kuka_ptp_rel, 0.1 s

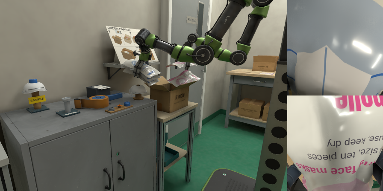R joints -13 9 112 -8 -81 -153, 554 -107 301, 2 17 -99, -98 20 1, 85, tips 0 -52 145, 12 50 146, -12 50 146. L joints 18 21 92 43 -103 88, 622 317 289, 24 4 -97, 14 -99 -1, 96, tips 0 57 145, 12 -55 146, -12 -56 146. Torso joints 784. Base. Camera -89 1180 436, 61 -75 -25, -78 -63 -1

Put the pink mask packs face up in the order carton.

R: PTP_REL {A1 -1.27, A2 0.34, A3 -0.53, A4 -0.63, A5 0.03, A6 0.86}
R: GRIP(82.1)
L: PTP_REL {A1 1.85, A2 1.25, A3 -1.83, A4 -0.16, A5 -0.17, A6 -1.26}
L: GRIP(80.7)
